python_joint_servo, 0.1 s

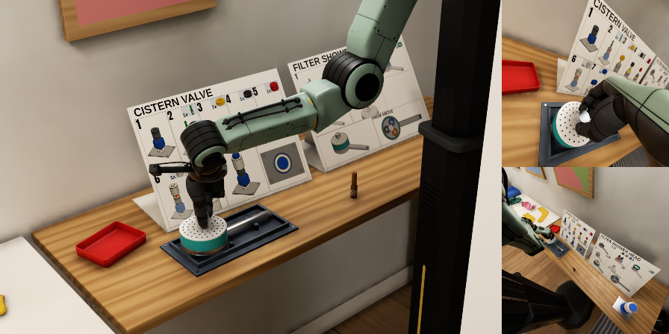R joints -92 22 66 -34 -104 113, 183 490 92, 0 0 -100, 91 -42 0, 21, tips 20 35 148, 31 77 150, 8 73 149, -13 52 67. Torso joints 842. Base. Camera -1078 979 908, 80 -38 -46, -45 -89 -4
arm.servo_j([-1.600, 0.382, 1.147, -0.585, -1.811, 1.975])
arm.gripper.move(0.021)
arm.move_thumb(0.020, 0.035, 0.148)
arm.move_index(0.031, 0.077, 0.150)
arm.move_middle(0.008, 0.073, 0.149)
arm.move_ring(-0.013, 0.052, 0.067)
torso.move(0.842)
base.move(0.000, 0.000, 0.000)

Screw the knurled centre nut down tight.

arm.servo_j([-1.609, 0.322, 1.238, -0.624, -1.732, 1.803])
arm.gripper.move(0.022)
arm.move_middle(0.008, 0.074, 0.149)
